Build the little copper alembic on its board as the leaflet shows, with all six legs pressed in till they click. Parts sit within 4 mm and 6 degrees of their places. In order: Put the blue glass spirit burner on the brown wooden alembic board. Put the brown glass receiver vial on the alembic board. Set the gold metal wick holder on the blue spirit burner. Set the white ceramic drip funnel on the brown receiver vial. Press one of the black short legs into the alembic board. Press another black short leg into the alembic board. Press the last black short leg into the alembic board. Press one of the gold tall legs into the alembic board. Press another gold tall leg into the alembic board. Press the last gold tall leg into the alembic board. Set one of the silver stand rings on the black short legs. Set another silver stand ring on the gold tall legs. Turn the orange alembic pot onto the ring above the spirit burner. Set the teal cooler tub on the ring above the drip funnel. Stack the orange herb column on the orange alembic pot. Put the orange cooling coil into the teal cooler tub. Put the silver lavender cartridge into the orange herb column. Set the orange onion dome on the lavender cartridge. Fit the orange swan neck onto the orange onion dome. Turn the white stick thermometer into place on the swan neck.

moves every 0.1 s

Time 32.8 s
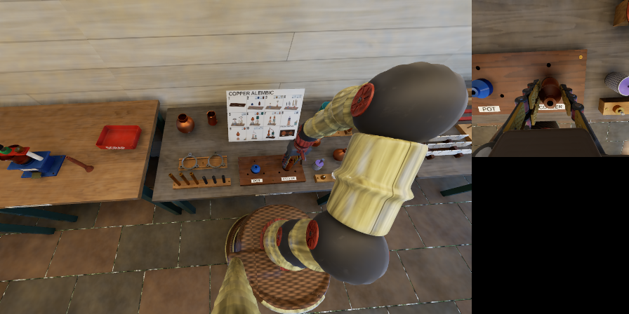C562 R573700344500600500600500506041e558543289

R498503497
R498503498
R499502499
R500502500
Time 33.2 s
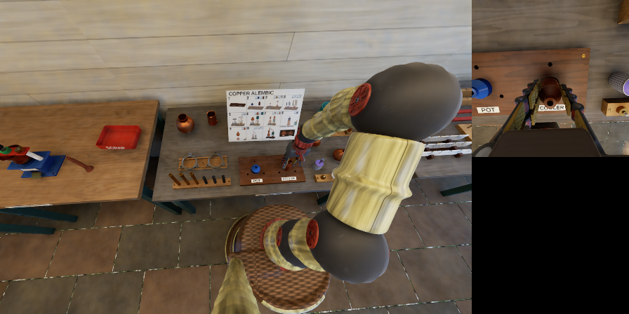C562 R573702343500600500600500506041e558544290

R500503500
R500504499
R500504499
R500504499
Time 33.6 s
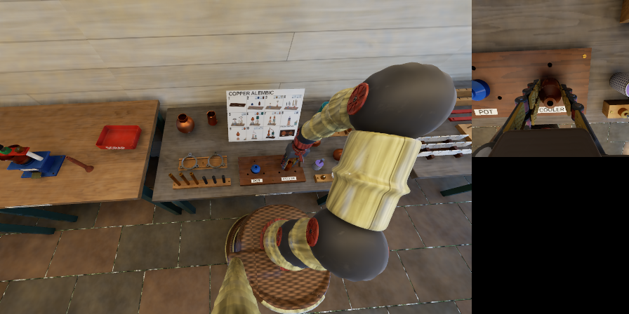C562 R573704343500600500600500506041e559545292

R500503499
R500498499
hold
hold
hold
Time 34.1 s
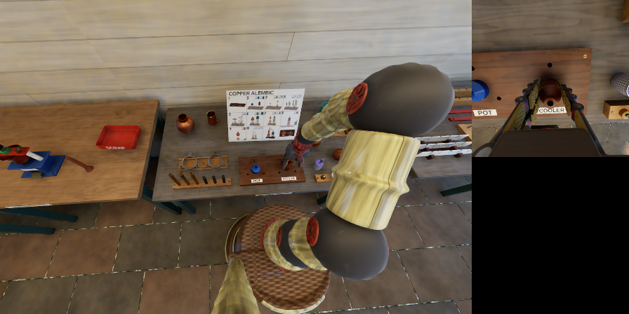C562 R573704343500600500600500506041e559545292

hold
hold
R500499499500500500513
hold
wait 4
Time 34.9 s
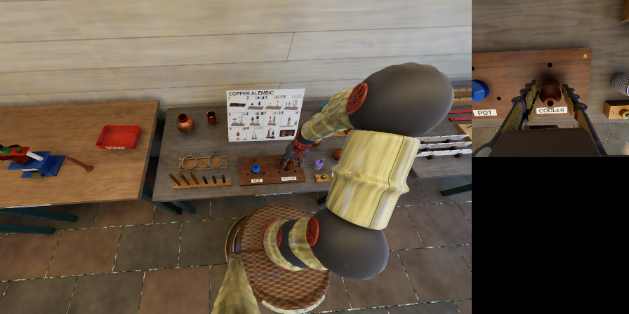C562 R573704343500600500600500506053e559545292

hold
hold
hold
R500493499
R500484499
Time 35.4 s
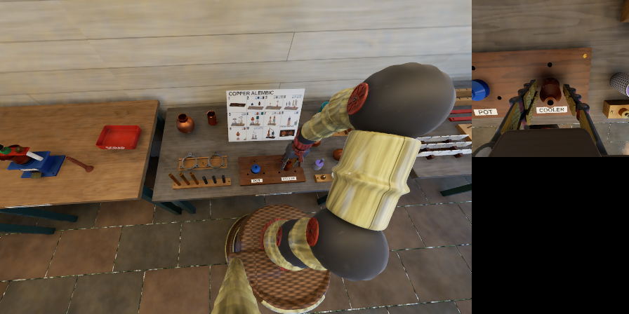C562 R573703343500600500600500506054e559545291

R500472499
R500462499500500500481
R506462497
R516468495
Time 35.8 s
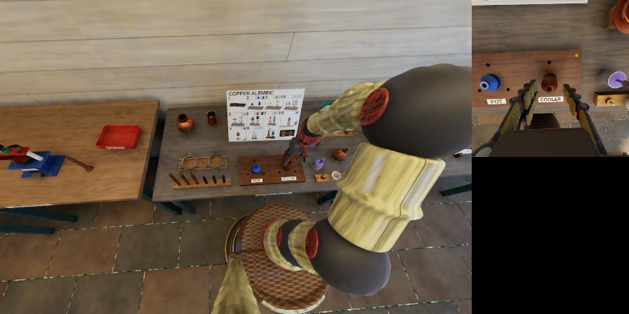C562 R574691343500600500600500506054e557539282

R530482490
R543493486
R551502482
R553505481
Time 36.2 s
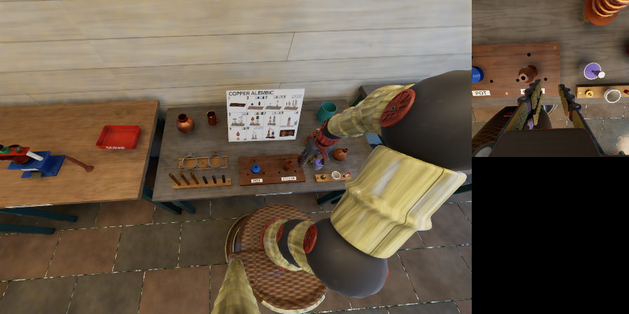C562 R591687337499600500600501506035e561537278

R553506480
R553506481
R550509482
R545513483
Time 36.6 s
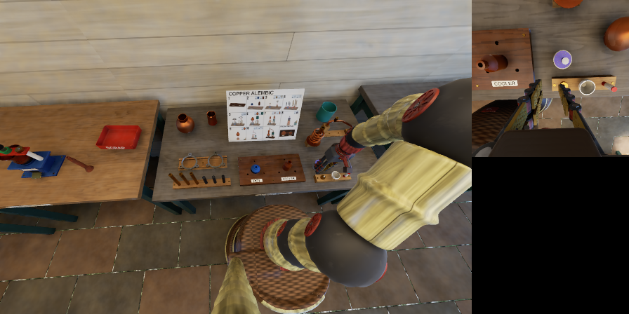C562 R612691330498600500600502506035e570539279

R534516487
R520517492
R508513497
hold
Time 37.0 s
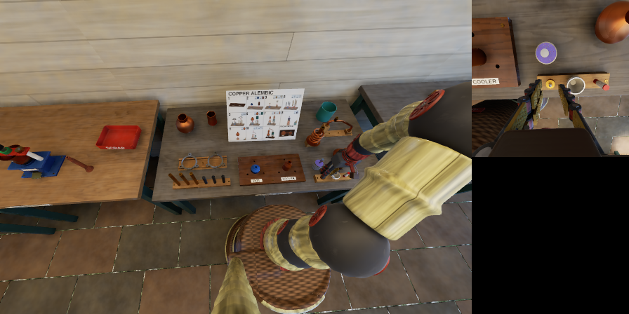C562 R619697327499600500600501506035e577543282

R500500499
hold
hold
hold
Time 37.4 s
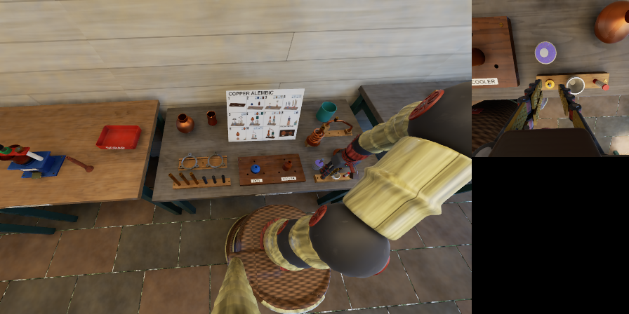C562 R619697327499600500600501506035e577543282

R499511500
R498522501
R497526500
R499519500
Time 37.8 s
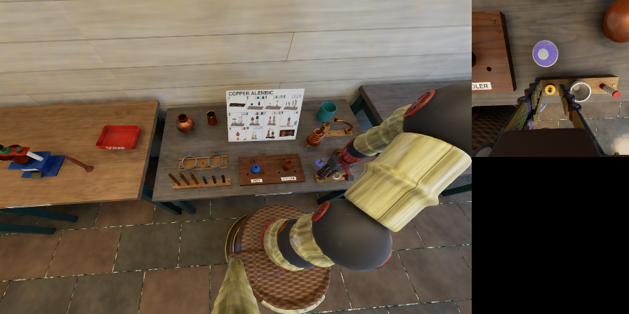C562 R619705328499600499600501506035e581547286

R499510499
hold
hold
R499499499500500500483
hold
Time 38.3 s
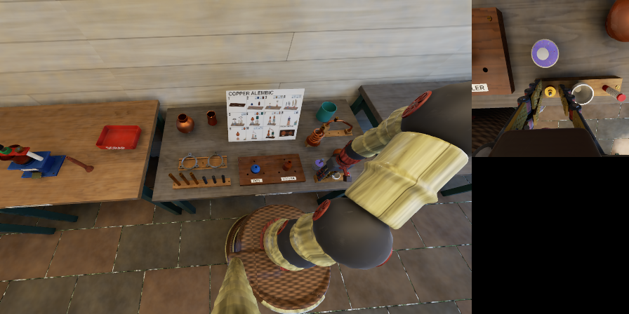C562 R619707328499600500600501506035e582549288

hold
hold
hold
hold
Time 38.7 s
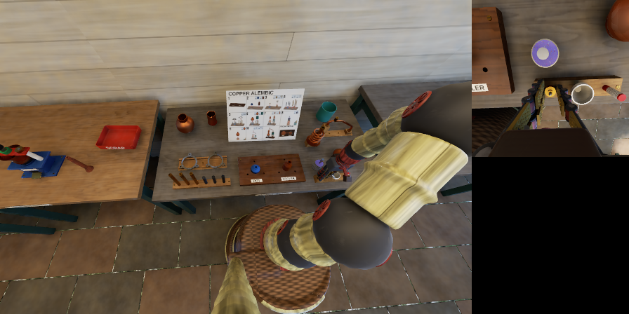C562 R619707328500600500600501506025e582549288

hold
hold
R500497499
R500490499
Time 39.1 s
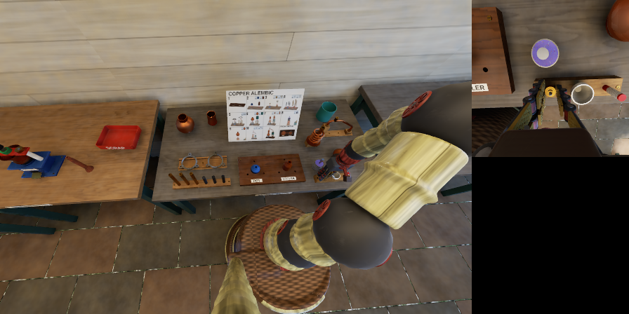C562 R619707327499600499600501506022e582549287

R499481500
R495470500
R489464500
R476461503
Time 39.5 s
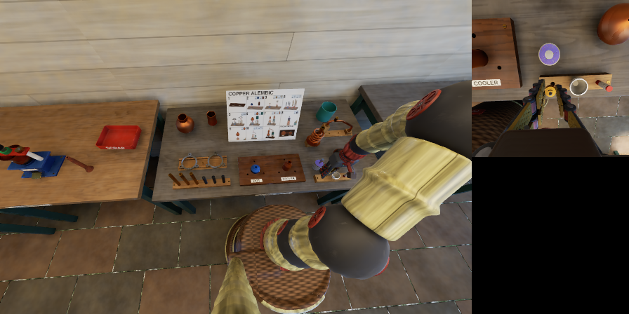C562 R617697328500600500600500506022e576543282

R461464504
R449472507
R443481507
R440490508
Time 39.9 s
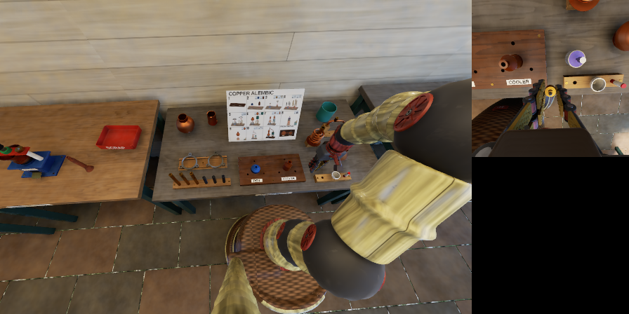C562 R596685331501600499600499506022e563536274

R440495508
R439498508501500502500
R439498508
R439499507
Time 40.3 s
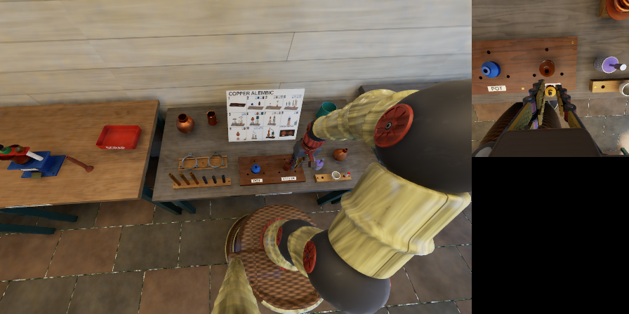C562 R572684335501600500600499506022e554535271

R440499507
R440499507
R440500508
R440503508
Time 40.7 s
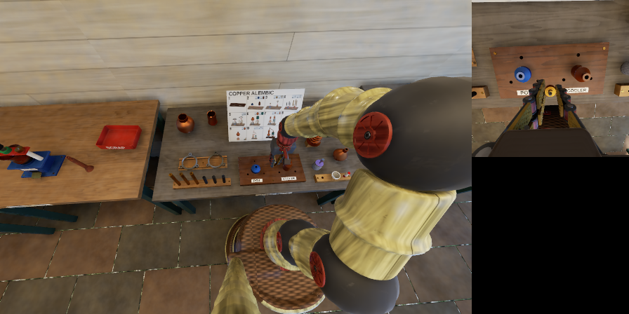C562 R551684338501600500600499506022e548535271

R442508507
R452515506
R464521505
R480522502
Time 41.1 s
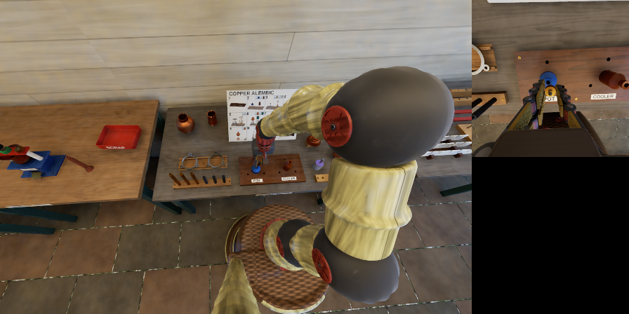C562 R530691341501600500600499506022e542537279

R492518501
R500510499
hold
hold
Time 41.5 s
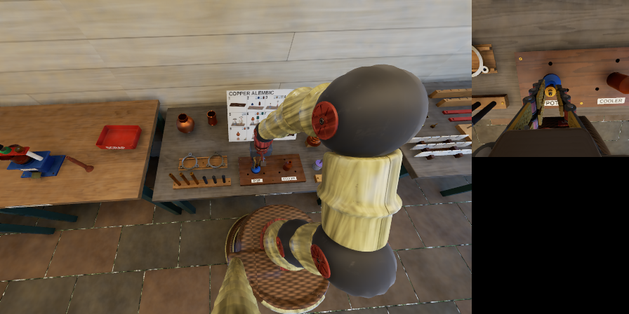C562 R529695341499600500600501506022e541540283

hold
hold
R502501500
R503502499
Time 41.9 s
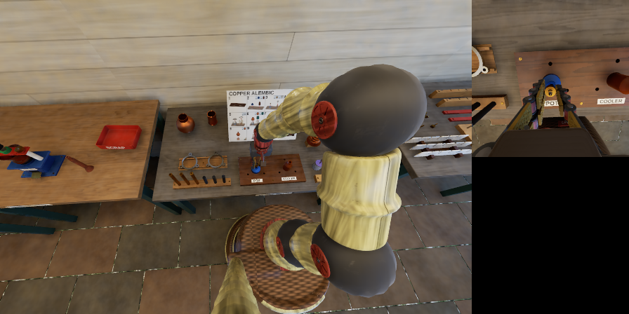C562 R530696341500600500600500506022e541540283

R502503499
R501502499
R501502499
R501502499
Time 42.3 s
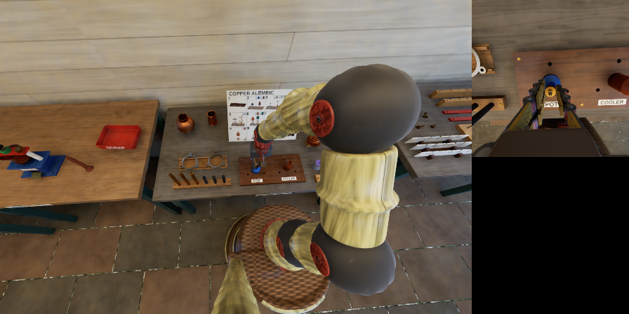C562 R530697341500600500600500506022e541540284

R501503499
R501503499
R501503499
R501504499
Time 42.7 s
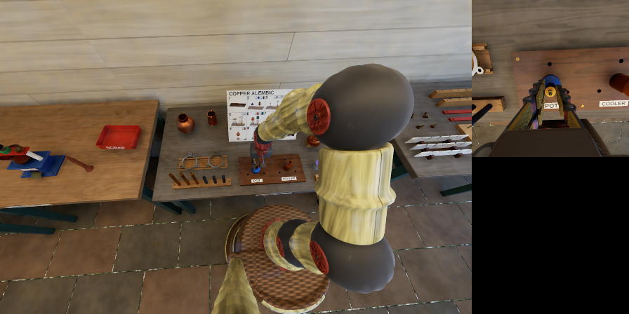C562 R530699341500600500600500506022e541541286

R501504499
R501504500
R500502500
hold
R501498499
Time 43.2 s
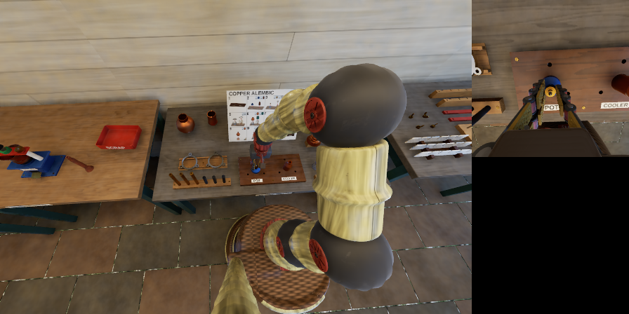C562 R530701341500600500600500506022e540542288

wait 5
R501499499500500500511
hold
hold
hold
